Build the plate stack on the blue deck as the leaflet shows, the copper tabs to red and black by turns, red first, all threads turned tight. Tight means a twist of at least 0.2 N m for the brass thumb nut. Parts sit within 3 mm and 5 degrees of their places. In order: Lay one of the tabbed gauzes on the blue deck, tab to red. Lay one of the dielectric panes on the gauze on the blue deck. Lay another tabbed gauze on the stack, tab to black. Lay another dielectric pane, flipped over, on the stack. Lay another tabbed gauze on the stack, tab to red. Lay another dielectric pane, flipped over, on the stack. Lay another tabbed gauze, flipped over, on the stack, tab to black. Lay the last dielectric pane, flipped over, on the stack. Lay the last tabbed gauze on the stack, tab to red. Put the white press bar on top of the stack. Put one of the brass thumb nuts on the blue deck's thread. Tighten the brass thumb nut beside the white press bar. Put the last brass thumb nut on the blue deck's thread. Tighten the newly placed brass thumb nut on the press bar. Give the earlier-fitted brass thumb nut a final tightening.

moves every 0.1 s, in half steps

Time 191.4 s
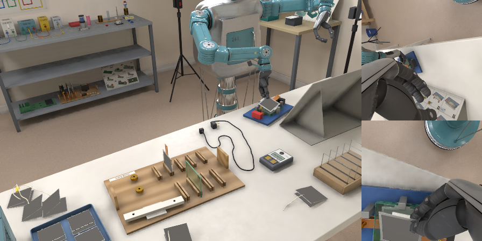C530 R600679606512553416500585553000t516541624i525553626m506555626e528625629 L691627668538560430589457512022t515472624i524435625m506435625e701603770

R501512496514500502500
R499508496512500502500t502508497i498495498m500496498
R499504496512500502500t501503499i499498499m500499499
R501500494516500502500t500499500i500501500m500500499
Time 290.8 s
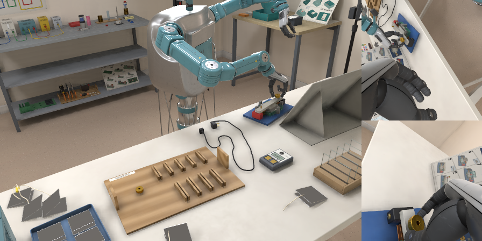C530 R613677607500600499600500497017t517525625i515569625m507545570e526628570 L654627700568573494547464581022t515472624i524435625m507434625e596592778

Rt484505500i515495500
Rt485508500i513493500
Rt493509499i506492499
Rt502510499i499491499
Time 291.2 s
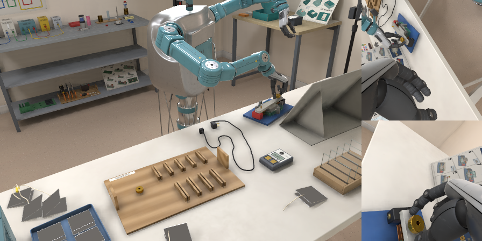C530 R613677607500600499600500497007t499531625i531562625m507545570e526628570 L654627700568573494547464581022t515472624i524435625m507434625e596592778

Rt508510499i495490498
Rt509506500i495492498
Ri495494498
Rt509505499i495494498
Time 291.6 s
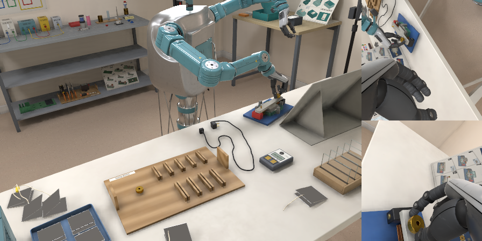C530 R613677607500600499600500497003t503534625i529559625m507545570e526628570 L654627700568573494547464581022t515472624i524435625m507434625e596592778

Rt509505498i494494497
Rt510505498i493494497
Rt511506498i493494497
Rt511507498i493493497
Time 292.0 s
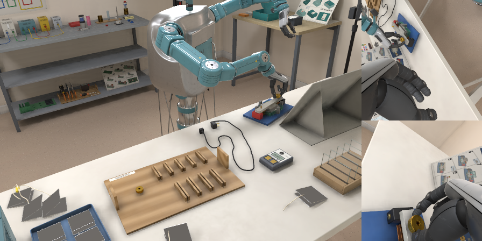C530 R613677607500600500600500497008t507531624i524563625m507545570e526628570 L654627700568573494547464581022t515472624i524435625m507434625e596592778

Rt510508497i494492497
Rt509509497
Rt505500500i497500500
Rt503498500i499503500
